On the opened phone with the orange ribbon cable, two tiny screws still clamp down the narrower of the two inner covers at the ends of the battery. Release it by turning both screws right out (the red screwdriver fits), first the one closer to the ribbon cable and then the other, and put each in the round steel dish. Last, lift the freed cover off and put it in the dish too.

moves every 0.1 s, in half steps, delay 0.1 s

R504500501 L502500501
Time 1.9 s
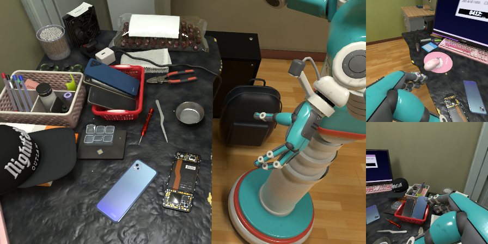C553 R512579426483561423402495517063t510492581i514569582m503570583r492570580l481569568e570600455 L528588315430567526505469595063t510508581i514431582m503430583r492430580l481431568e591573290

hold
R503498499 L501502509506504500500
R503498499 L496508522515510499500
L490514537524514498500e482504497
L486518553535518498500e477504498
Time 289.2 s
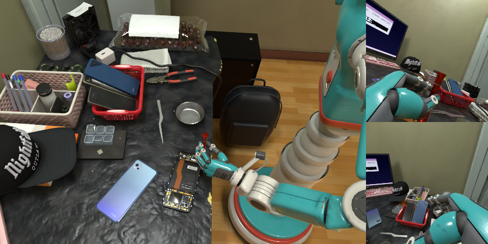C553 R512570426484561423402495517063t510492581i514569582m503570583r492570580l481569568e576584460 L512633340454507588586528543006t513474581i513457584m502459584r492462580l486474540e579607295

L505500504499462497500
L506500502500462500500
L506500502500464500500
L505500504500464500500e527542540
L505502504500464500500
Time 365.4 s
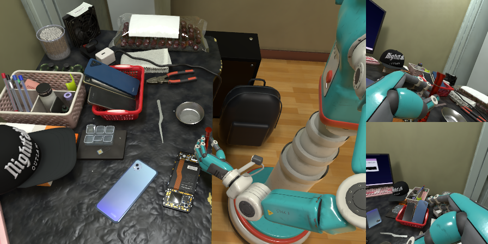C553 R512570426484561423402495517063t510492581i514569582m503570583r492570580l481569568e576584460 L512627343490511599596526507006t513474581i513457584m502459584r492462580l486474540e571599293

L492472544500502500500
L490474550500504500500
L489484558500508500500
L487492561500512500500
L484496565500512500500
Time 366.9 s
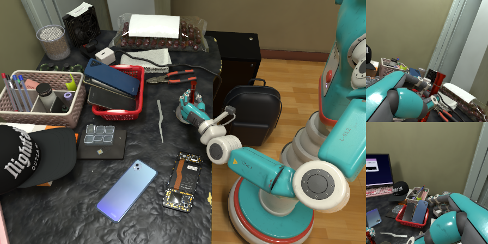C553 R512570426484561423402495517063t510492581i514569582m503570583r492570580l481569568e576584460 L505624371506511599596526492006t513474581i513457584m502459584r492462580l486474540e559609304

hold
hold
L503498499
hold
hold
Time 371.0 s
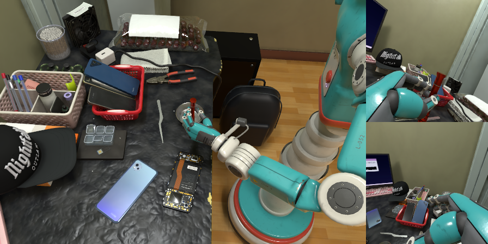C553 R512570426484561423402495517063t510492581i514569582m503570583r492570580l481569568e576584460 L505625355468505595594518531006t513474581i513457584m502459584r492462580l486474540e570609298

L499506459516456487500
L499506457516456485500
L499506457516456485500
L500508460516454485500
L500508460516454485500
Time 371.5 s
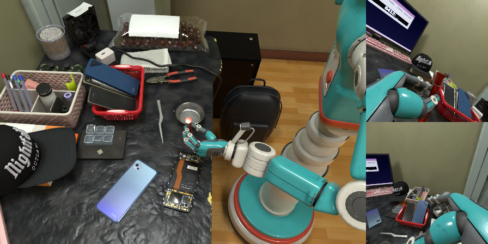C553 R512570426484561423402495517063t510492581i514569582m503570583r492570580l481569568e576584460 L503627344433498574574498567006t513474581i513457584m502459584r492462580l486474540e579615300

L503510458516456485500
L504510461516456485500
L505512464513464488500
L505514470510472491500
L503518475506484496500
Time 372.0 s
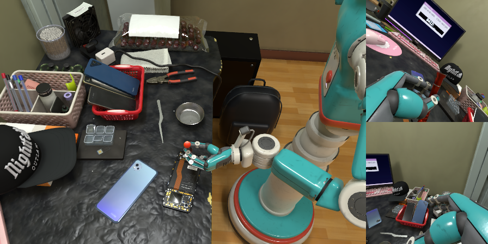C553 R512570426484561423402495517063t510492581i514569582m503570583r492570580l481569568e576584460 L503630334412500548547482586006t513474581i513457584m502459584r492462580l486474540e582618302

L501518481503492499500
L501514485
L501510492
L501504496
hold
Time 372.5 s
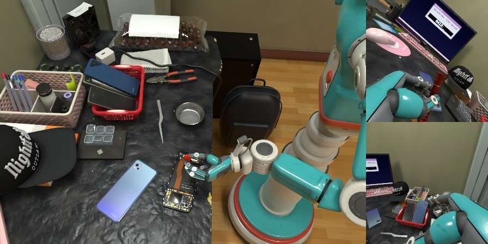C553 R512570426484561423402495517063t510492581i514569582m503570583r492570580l481569568e576584460 L503634331411500546546481587006t513474581i513457584m502459584r492462580l486474540e583619303

hold
L504502501
L503506503501502498500
L503508503
L503506503
L503502503
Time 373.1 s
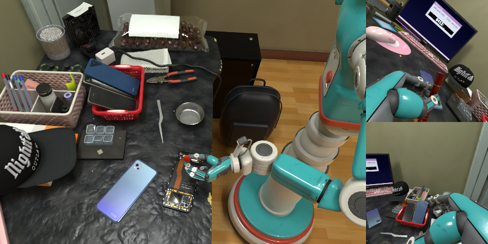C553 R512570426484561423402495517063t510492581i514569582m503570583r492570580l481569568e576584460 L503635332412500547546481587006t513474581i513457584m502459584r492462580l486474540e583619303

L503500503502500501500
L500504494514500497500
L498510484528500494500
L496512481533500491500
L498510484531500491500
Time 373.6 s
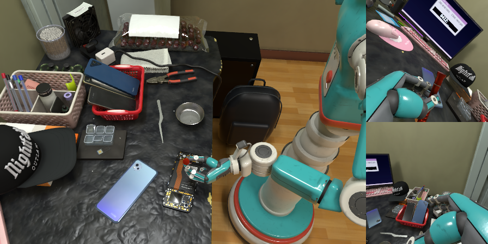C553 R512570426484561423402495517063t510492581i514569582m503570583r492570580l481569568e576584460 L502637329412496547545465582006t513474581i513457584m502459584r492462580l486474540e584619303

L501504492519500494500
L503498497
L501494496
L500490494497500501500t495501502m500503499r500499500
L501480496488500504500t494500502m501504498
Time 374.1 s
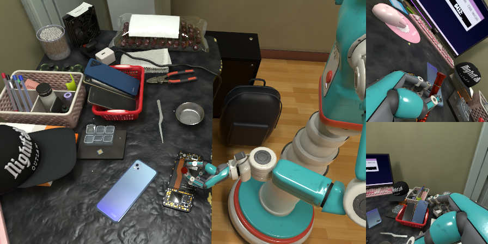C553 R512570426484561423402495517063t510492581i514569582m503570583r492570580l481569568e576584460 L502637328412494547544457579006t512474581i513457584m502459584r492462580l486474540e584617301

L503472499478500507500t494498501m501505497r501499499
L502478501481500506500t495493499m501503498e488488491
Lt497488496m500500499
L503498499t497492496m499499501r500500501
hold
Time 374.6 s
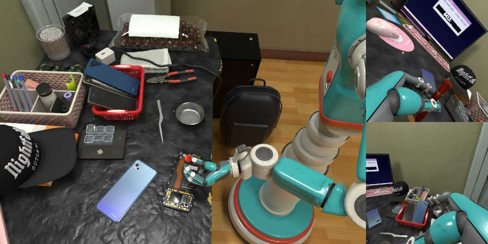C553 R512570426484561423402495517063t510492581i514569582m503570583r492570580l481569568e576584460 L502633328412497547546468583008t506479584i513463583m503461582r492460580l486474540e583615300

hold
L502496501
L502492501
L502488501m501501500r499501499
L503486499t501493498m501501499r499503499
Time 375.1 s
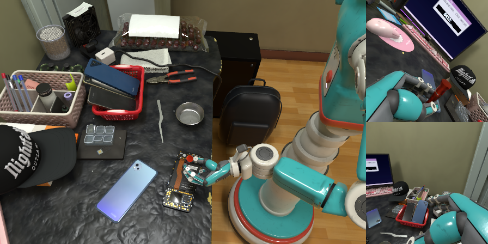C553 R512570426484561423402495517063t510492581i514569582m503570583r492570580l481569568e576584460 L502632328412497547546468583008t504480582i513464583m502460583r492460581l486474540e583614299

L503486499t502493499i500504499m501502499r499504498
L503488499t503493499r500505498
hold
hold
hold
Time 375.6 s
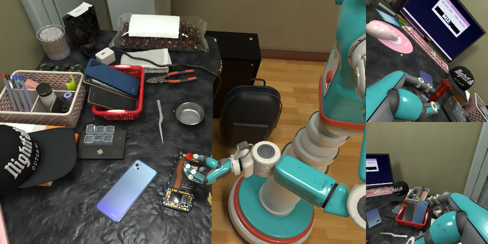C553 R512570426484561423402495517063t510492581i514569582m503570583r492570580l481569568e576584460 L502630327412497547546468583008t506480583i513463583m503461583r491462579l486474540e582613298

L502492501
L501486503
L497480507494500500500
L495478513486502497500
L492484521474506494500
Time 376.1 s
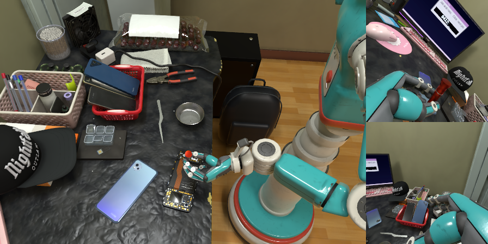C553 R512570426484561423402495517063t510492581i514569582m503570583r492570580l481569568e576584460 L501627329412499547546470584008t506480583i513463583m503461583r491463579l486474540e580612297

L490494526464510495500
L490502531455512494500
L490506532454512491500
L489506534452512490500
L488506536452512492500
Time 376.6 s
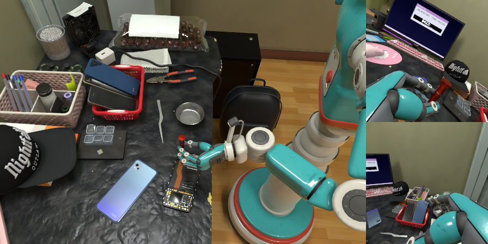C553 R512570426484561423402495517063t510492581i514569582m503570583r492570580l481569568e576584460 L498628337418526551553501585008t506480583i513463583m503461583r491463579l486474540e572611299

L488506536452512492500
L488508538452512490500
L488508538452512490500
L488508538452512492500
L488508538452512492500
